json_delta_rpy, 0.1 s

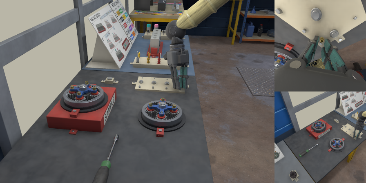R 625 -481 34, -22 26 -94, -76 -65 -1, 20. Base. Camera 456 475 509, 32 -82 -47, -93 -36 0

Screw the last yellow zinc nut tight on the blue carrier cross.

{"arm": {"rotation": {"roll": 0.1, "pitch": 0.1, "yaw": 0.0}, "grip": 0.00}}
